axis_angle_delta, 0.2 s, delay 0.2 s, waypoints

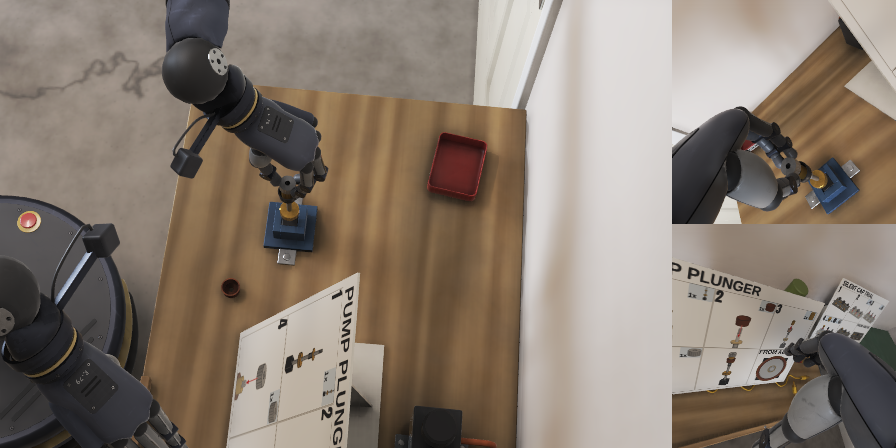R 622 -8 311, 0 0 -100, 100 0 0, 96, tips 15 -12 123, 21 106 124, 4 106 125, -13 107 122, -28 104 102. L 514 341 154, 0 0 -100, -90 -43 0, 13, tips 15 -32 124, 24 -60 126, 6 -59 125, -10 -41 56, -22 -42 51. Base. Camera 927 -73 1360, -25 31 -92, 77 64 1

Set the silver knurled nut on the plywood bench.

right position: 0.0 0.1 0.0
left position: 0.0 0.0 1.0; rotation: 0.14 0.11 0.98 2.9; gripper: 0.0; thumb: 0.2 -1.2 -0.4; index: -0.2 0.7 -0.2; middle: 0.0 0.5 -0.2; ring: 0.0 -0.2 -0.1; little: 0.1 0.1 0.0
base: 0.0 0.0 0.0
